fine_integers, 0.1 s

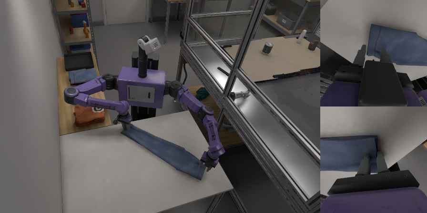R 293 -80 15, 5 12 -99, -35 -93 -13, 22. L 586 464 75, -4 -11 -99, -35 -93 12, 44. Base. Camera 1365 154 1329, -71 0 -70, -8 99 7
29261,-7988,1542,-29682,5476,-371,2201,58570,46444,7471,29719,-5397,-342,4397,0,0,0

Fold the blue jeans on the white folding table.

29361,-7773,1432,-29690,5485,-355,1500,58600,46454,7440,29715,-5396,-348,4397,3,0,4
